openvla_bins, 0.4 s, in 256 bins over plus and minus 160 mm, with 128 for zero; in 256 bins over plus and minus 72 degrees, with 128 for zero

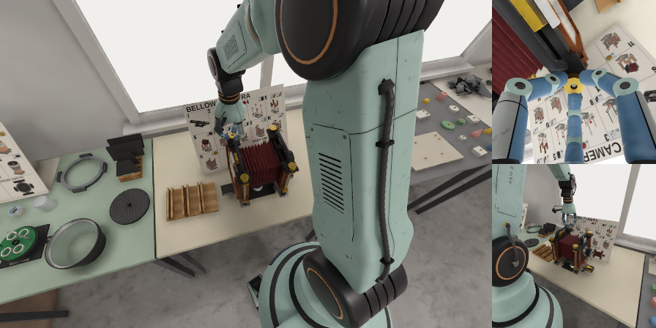R -47 -98 687, 0 56 83, -68 -61 41, 19, tips 0 -17 146, 16 7 146, -15 10 146. Base. Camera 771, 0 -56 -83

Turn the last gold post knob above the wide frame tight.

128 128 128 129 116 110 41 128 115 133 143 134 135 115 137 135 128 128 128
